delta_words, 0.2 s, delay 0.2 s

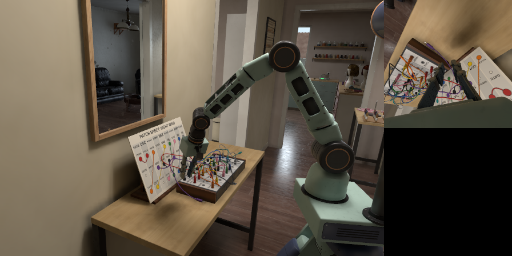R -6 502 1055, -17 94 31, -87 0 -50, 24. Base. Camera 1450, 1 28 96, 100 -3 0

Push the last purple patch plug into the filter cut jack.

R left 35 down 41 away 2 tipnear 5 cw 7 tipright 2 B500500500
